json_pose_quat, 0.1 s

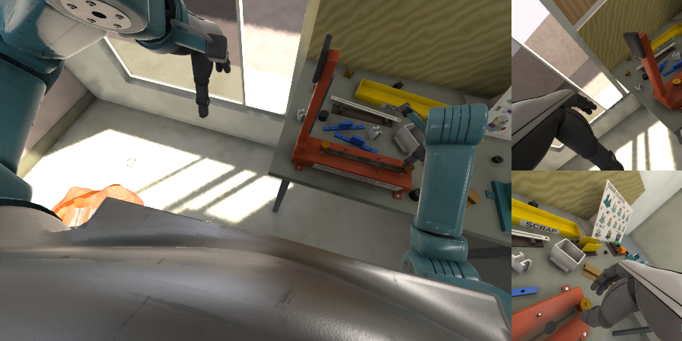R 458 -350 906, 0 0 -100, 40 -92 0, 38, tips 15 20 125, 24 73 125, 7 74 125. L 387 158 1107, 0 0 -100, -100 0 0, 96, tips 15 12 123, 21 -106 124, 4 -106 125. Base. Camera 121 14 1361, 42 10 -90, 24 -97 0
{"right": {"position": [0.458, -0.350, 0.906], "rotation": [0.001, 0.979, 0.205, 0.001], "gripper": 0.038, "thumb": [0.015, 0.020, 0.125], "index": [0.024, 0.073, 0.125], "middle": [0.007, 0.074, 0.125]}, "left": {"position": [0.387, 0.158, 1.107], "rotation": [0.000, 0.707, -0.707, 0.000], "gripper": 0.096, "thumb": [0.015, 0.012, 0.123], "index": [0.021, -0.106, 0.124], "middle": [0.004, -0.106, 0.125]}, "base": [0.000, 0.000, 0.000]}

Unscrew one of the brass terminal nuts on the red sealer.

{"right": {"position": [0.458, -0.350, 0.897], "gripper": 0.033, "thumb": [0.015, 0.025, 0.124], "index": [0.024, 0.070, 0.125], "middle": [0.007, 0.071, 0.125]}}
